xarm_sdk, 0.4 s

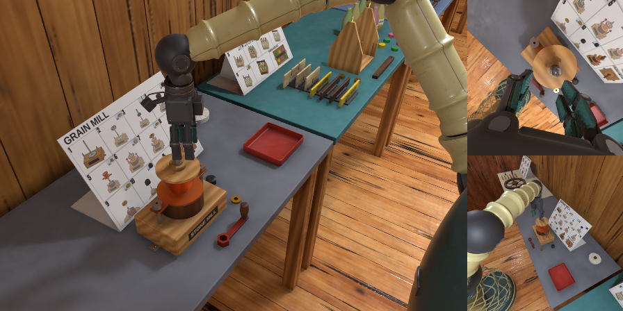R 766 -98 286, -1 1 -100, 29 -96 -1, 55. Base. Camera 398 615 903, 25 -73 -63, -95 -33 0
arm.set_servo_cartesian([766.3, -97.7, 286.1, -179.6, 0.3, 17.0])
arm.set_gripper_position(421)
base.move(0.0, 0.0, 0.0)

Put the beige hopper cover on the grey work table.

arm.set_servo_cartesian([796.9, -105.6, 276.3, -179.7, 0.1, 10.1])
